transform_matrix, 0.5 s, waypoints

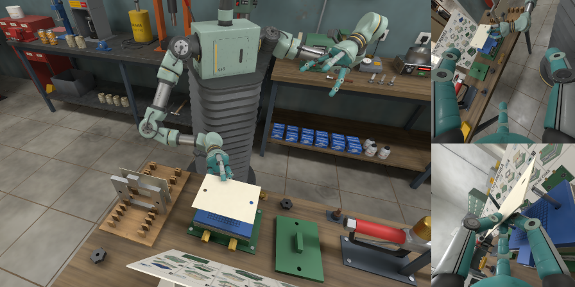R 584 -201 156, 98 -13 13, 13 -2 -99, 0, tips 0 -9 147, 6 4 146, -6 4 146. L 434 220 403, 14 -78 -61, -98 -18 0, 142, tips 0 82 147, 71 -41 147, -71 -41 147. Base. Camera 1038 -381 747, -72 24 -66, 32 95 0
right matrix: -0.136 0.130 0.982 0.584 -0.991 -0.023 -0.134 -0.201 0.005 -0.991 0.132 0.156; gripper: 0.000; thumb: 0.000 -0.009 0.147; index: 0.006 0.004 0.146; middle: -0.006 0.004 0.146
left matrix: 0.110 -0.984 0.140 0.434 -0.599 -0.178 -0.781 0.220 0.793 0.002 -0.609 0.403; gripper: 0.142; thumb: 0.000 0.082 0.147; index: 0.071 -0.041 0.147; middle: -0.071 -0.041 0.147
base: 0.000 0.000 0.000

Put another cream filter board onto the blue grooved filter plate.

right matrix: -0.133 -0.014 0.991 0.583 -0.991 0.012 -0.133 -0.203 -0.010 -1.000 -0.015 0.123; thumb: 0.000 0.000 0.142; index: -0.003 -0.002 0.140; middle: 0.004 -0.003 0.140
left matrix: 0.111 -0.984 0.140 0.434 -0.600 -0.178 -0.780 0.219 0.792 0.002 -0.610 0.403
base: 0.000 0.000 0.001
